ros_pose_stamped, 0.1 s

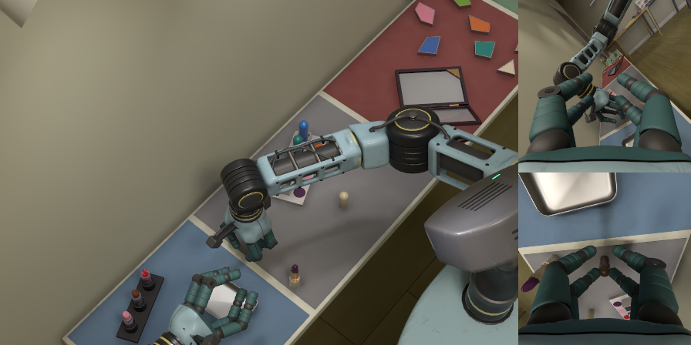R 498 22 838, 0 0 -100, 100 -8 0, 21, tips 19 -18 131, 19 19 131, -19 13 131, -19 -13 130. L 395 153 1009, 0 -100 0, -70 0 -71, 32, tips 19 24 131, 19 -24 131, -19 -24 130, -19 24 131. Base. Camera -62 527 2288, 38 -37 -85, -74 -67 -4
right_pose: {position: {x: 0.4977, y: 0.0218, z: 0.8382}, orientation: {x: 0.735, y: 0.678, z: 0.000, w: 0.001}}
right_gripper: {position: 0.0207}
right_thumb: {thumb_x: 0.0186, thumb_y: -0.0183, thumb_z: 0.1313}
right_index: {index_x: 0.0186, index_y: 0.0185, index_z: 0.1313}
right_middle: {middle_x: -0.0186, middle_y: 0.0130, middle_z: 0.1305}
right_ring: {ring_x: -0.0186, ring_y: -0.0135, ring_z: 0.1303}
left_pose: {position: {x: 0.3951, y: 0.1530, z: 1.0094}, orientation: {x: 0.270, y: -0.653, z: 0.654, w: 0.269}}
left_gripper: {position: 0.0317}
left_thumb: {thumb_x: 0.0186, thumb_y: 0.0239, thumb_z: 0.1310}
left_index: {index_x: 0.0186, index_y: -0.0240, index_z: 0.1310}
left_middle: {middle_x: -0.0186, middle_y: -0.0236, middle_z: 0.1305}
left_ring: {ring_x: -0.0186, ring_y: 0.0242, ring_z: 0.1307}
base: {forward: 0.0000, left: 0.0000, turn_left: 0.000}

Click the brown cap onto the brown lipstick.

right_pose: {position: {x: 0.5113, y: -0.0099, z: 0.8848}, orientation: {x: 0.735, y: 0.677, z: -0.017, w: 0.016}}
right_gripper: {position: 0.0205}
right_index: {index_x: 0.0186, index_y: 0.0184, index_z: 0.1314}
right_middle: {middle_x: -0.0186, middle_y: -0.0026, middle_z: 0.1236}
right_ring: {ring_x: -0.0186, ring_y: 0.0019, ring_z: 0.1234}
left_pose: {position: {x: 0.3950, y: 0.1529, z: 1.0094}, orientation: {x: 0.270, y: -0.653, z: 0.654, w: 0.269}}
left_gripper: {position: 0.0319}
left_thumb: {thumb_x: 0.0186, thumb_y: 0.0233, thumb_z: 0.1310}
left_index: {index_x: 0.0186, index_y: -0.0233, index_z: 0.1309}
left_middle: {middle_x: -0.0186, middle_y: -0.0233, middle_z: 0.1304}
left_ring: {ring_x: -0.0186, ring_y: 0.0238, ring_z: 0.1307}
